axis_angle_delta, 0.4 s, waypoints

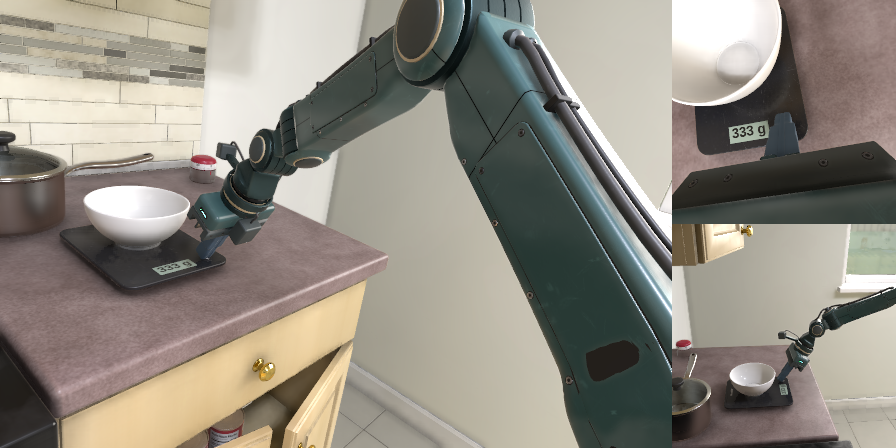R 639 -214 948, 54 1 -84, 2 -100 0, 0. Camera 120 191 1255, 54 -77 -34, -77 -62 18

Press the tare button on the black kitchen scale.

position: -0.1 0.0 2.5; rotation: 0.23 0.97 -0.12 0.9; gripper: 0.0
